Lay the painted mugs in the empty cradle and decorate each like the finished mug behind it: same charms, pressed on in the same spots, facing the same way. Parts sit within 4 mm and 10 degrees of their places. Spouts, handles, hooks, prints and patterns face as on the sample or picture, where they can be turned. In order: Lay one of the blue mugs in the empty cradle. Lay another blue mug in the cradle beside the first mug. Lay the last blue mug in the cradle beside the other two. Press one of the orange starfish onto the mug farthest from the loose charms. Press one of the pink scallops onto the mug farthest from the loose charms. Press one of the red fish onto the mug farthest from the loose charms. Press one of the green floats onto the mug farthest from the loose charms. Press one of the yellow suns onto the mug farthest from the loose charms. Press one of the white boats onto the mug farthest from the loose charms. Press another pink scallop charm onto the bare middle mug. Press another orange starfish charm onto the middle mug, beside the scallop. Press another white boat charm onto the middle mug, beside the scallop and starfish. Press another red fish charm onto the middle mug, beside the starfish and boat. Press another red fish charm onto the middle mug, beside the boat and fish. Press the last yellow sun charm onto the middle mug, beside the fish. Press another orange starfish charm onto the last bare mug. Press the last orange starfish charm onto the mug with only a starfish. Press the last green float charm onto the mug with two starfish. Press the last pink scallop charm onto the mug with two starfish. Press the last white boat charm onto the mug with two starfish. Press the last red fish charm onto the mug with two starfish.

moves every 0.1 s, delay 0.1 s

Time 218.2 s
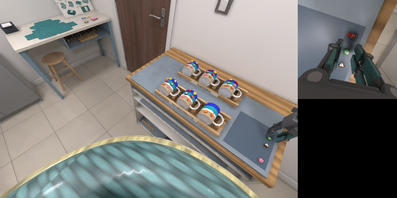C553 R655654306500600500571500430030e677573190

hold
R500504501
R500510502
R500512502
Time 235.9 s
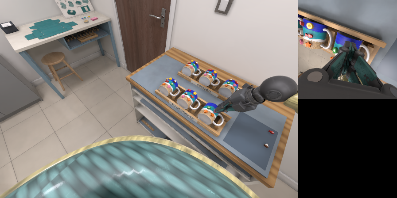C553 R587634333472592527567538437000e677568223

R498506502
R498505501
hold
hold
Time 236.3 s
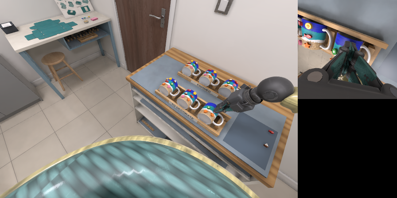C553 R586635334472592527567539437000e677568224

R501498499
R504490496
R512481490498500497500
R521478484495500494531e501489484
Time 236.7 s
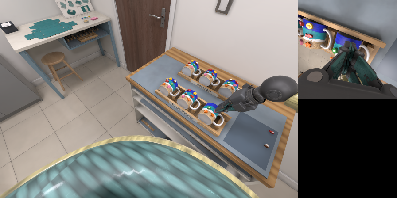C553 R589631331474593526568537436000e677565221

R533486479490501490500e500490487
R543498474486502487500
R548505473486501487500
R548509472487501488500
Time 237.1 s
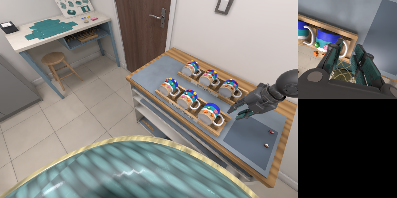C553 R606629321490599510571515431031e677562214

R547514473490501490500
R545519474494501493500
R544523474497500496500e500515465
R544526475498500498500e500518461
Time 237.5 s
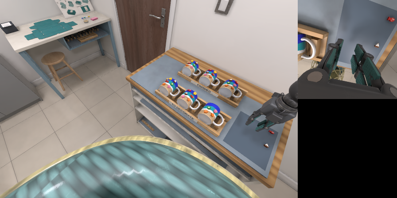C553 R623635311499600501571502430031e678563205

R543527476e499517460
R540526477
R534525480
R527523484
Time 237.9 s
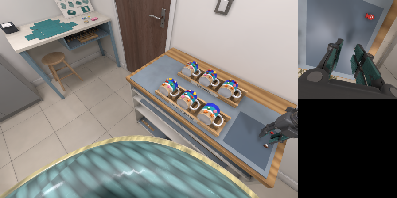C553 R643648301500600500571500430031e677571186

R516518490
R507513496
R501507500
hold
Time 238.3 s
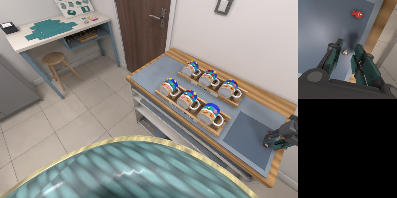C553 R647654298500600500571500430031e676573182

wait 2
R499499500
hold
R499499500
R499499501
hold
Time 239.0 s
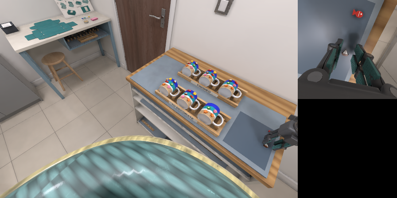C553 R647654298500600500571500430031e676573183

hold
hold
R499504500
R499509501
R500511501
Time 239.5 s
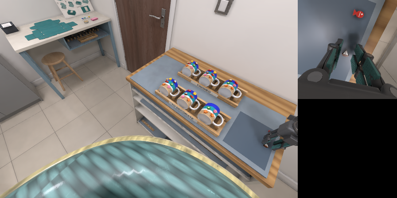C553 R647656298500600500571500430031e676573183

R500510501
R500506501
hold
R499501500
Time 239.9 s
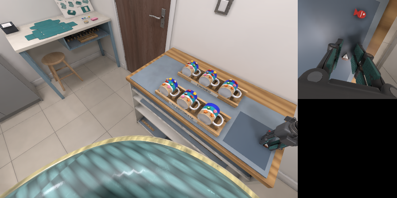C553 R647659299500600500571500430031e677574184

R499501500500500500469
hold
R499501500
hold
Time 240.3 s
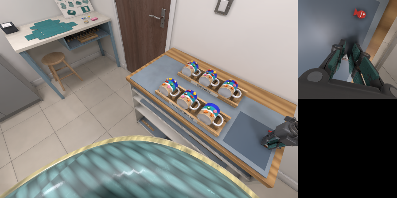C553 R647659298500600500571500430019e677574184

R499500500
R499496500
R498490501
R492480506
R484474512e502495511
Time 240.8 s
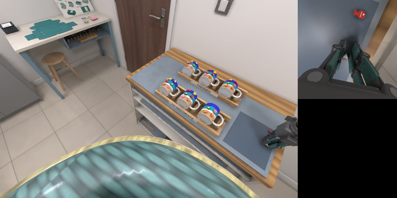C553 R646656299500600500571500430019e676572185

R474471520
R467471525
R464470528
R464471528
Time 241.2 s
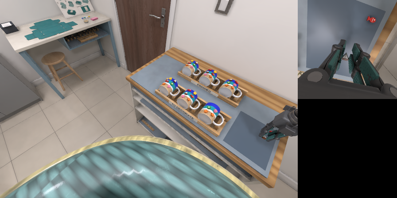C553 R635643307500600500571499430019e678567198

R463473528500500500500
R462475528499500499500e498486547
R461479530497500497500
R460484531495500496500
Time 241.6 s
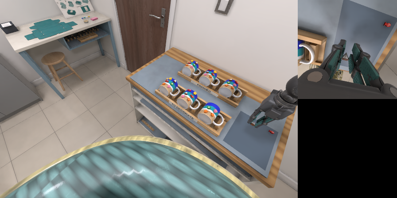C553 R619632320502600499571498430019e677559219

R459489532494500494500
R458494532493500493500
R458498532492500491500e474486577
R458500532491500491500
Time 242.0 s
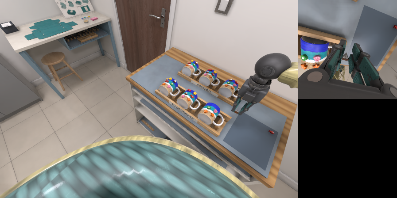C553 R602628333512599489570484431019e668551250

R459501532491500491500
R462501529492499491500
R473508520494499493500
R485515510495500496500
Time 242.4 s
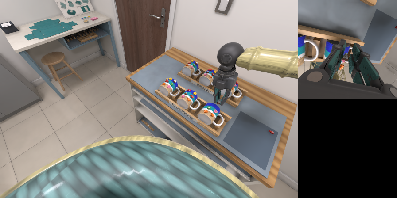C553 R585628346525594476567465435019e653547278

R496515502
R501510499500500499500
R501504498
hold
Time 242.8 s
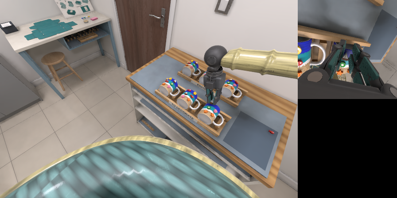C553 R583634347528592473566461435019e651549281

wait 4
R500500500
hold
hold
hold
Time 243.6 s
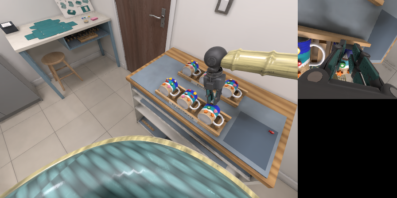C553 R583634347528592473566462435019e651549281

hold
hold
R500500500
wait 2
R500503500
R501505499
R501505499
R501504499
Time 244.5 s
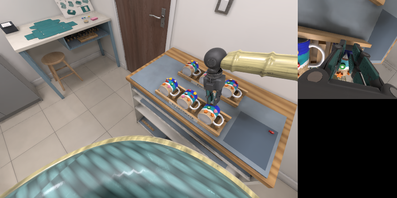C553 R583636347528592473566462435019e652549281

hold
hold
R500500500
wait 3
R500500500500500500510
R500500500500500500505
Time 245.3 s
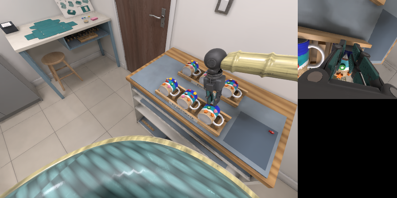C553 R584636347528592473566462435020e652550281

hold
hold
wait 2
R498495501
R496491502
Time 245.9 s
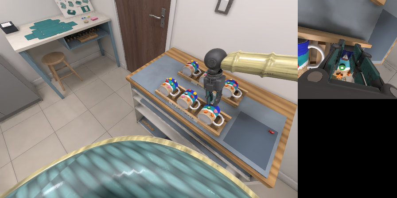C553 R583635347528592473566462435024e651549281

R497492502
R498496502
hold
R500500500
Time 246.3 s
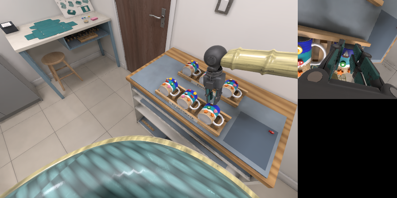C553 R582633347528592473566462435024e651548282

R500500499500500500476
hold
hold
hold
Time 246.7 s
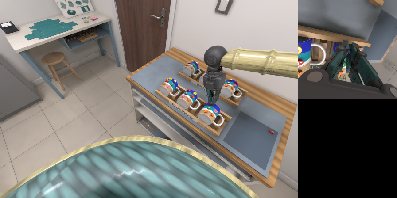C553 R582633347528592473566462435000e651548281

hold
R500503499
R501507498
R502508498
R502506499
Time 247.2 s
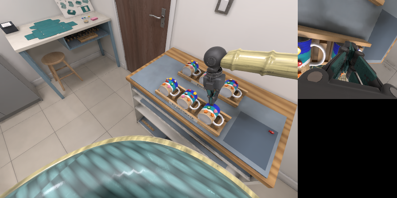C553 R583635347528592473566462435000e651549281

hold
hold
R499498501
R498490502501500500528
